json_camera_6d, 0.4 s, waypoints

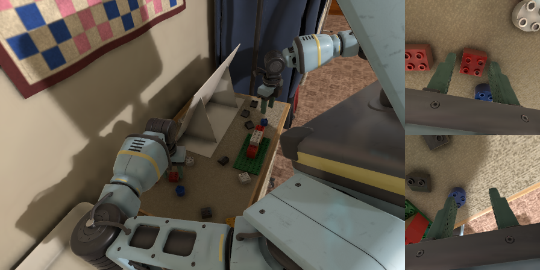R 278 -117 953, 7 72 69, 71 -53 47, 46. L -104 137 779, 7 72 69, 99 1 -11, 46. Base. Camera 668, -7 -72 -69
{"right": {"position": [0.278, -0.117, 0.953], "rotation": [-0.704, -0.454, 0.545, 0.706, -0.529, 0.470], "gripper": 0.046}, "left": {"position": [-0.104, 0.137, 0.779], "rotation": [0.081, -0.690, 0.719, 0.994, 0.005, -0.107], "gripper": 0.046}, "base": [0.000, 0.000, 0.000]}

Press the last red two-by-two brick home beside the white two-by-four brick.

{"right": {"position": [0.278, -0.117, 0.953], "rotation": [-0.704, -0.455, 0.545, 0.706, -0.529, 0.471], "gripper": 0.046}, "left": {"position": [-0.103, 0.143, 0.784], "rotation": [0.081, -0.691, 0.718, 0.994, 0.006, -0.107], "gripper": 0.046}, "base": [0.000, 0.000, 0.000]}
